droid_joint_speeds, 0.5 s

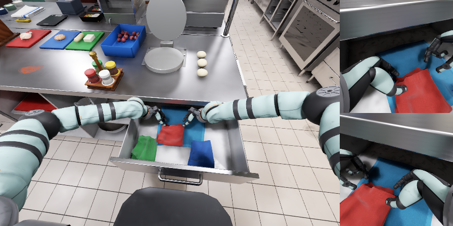R joints 85 39 -109 88 61 -22 119, 509 -23 741, -29 58 -76, 93 -2 -37, 17, tips 13 18 104, 13 60 105, 5 37 62. L joints 59 48 -74 89 77 -39 84, 506 78 734, -31 -60 -74, -93 2 37, 17, tips 13 -18 104, 12 -60 106, 6 -37 63. Torso joints 215. Base. Head 6 46. Camera 155 8 1327, 57 7 -82, 10 -100 -2

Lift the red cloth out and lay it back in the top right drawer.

[0.00, 0.01, 0.01, 0.02, -0.01, -0.02, 0.01, 0.78, 0.000, 0.000, 0.000, 0.000, 0.000, 0.000, 0.000, 0.000, 0.000, 0.00, 0.01, 0.00, 0.03, -0.01, -0.01, 0.03, 0.79, 0.000, 0.000, 0.000, 0.000, 0.000, 0.000, 0.000, 0.000, 0.000, 0.000, 0.000, 0.000, 0.000, 0.00, 0.00]
